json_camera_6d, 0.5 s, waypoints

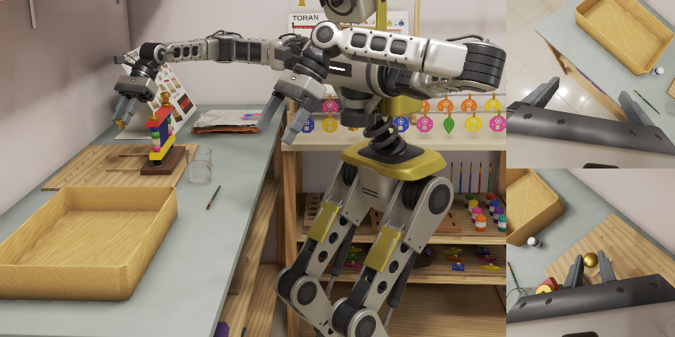R -351 -133 1860, -37 88 -30, -81 -15 56, 26. L 43 -75 1379, -51 86 3, -40 -27 88, 110. Base. Camera 591, -4 -95 -31
{"right": {"position": [-0.351, -0.133, 1.860], "rotation": [-0.447, -0.451, -0.773, -0.814, -0.153, 0.560], "gripper": 0.026}, "left": {"position": [0.043, -0.075, 1.379], "rotation": [-0.763, -0.431, -0.483, -0.403, -0.268, 0.875], "gripper": 0.110}, "base": [0.000, 0.000, 0.000]}

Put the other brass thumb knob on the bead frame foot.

{"right": {"position": [-0.290, -0.174, 1.816], "rotation": [-0.533, -0.470, -0.704, -0.718, -0.190, 0.670], "gripper": 0.016}, "left": {"position": [0.043, -0.075, 1.379], "rotation": [-0.762, -0.431, -0.483, -0.403, -0.269, 0.875], "gripper": 0.110}, "base": [0.000, 0.000, 0.000]}
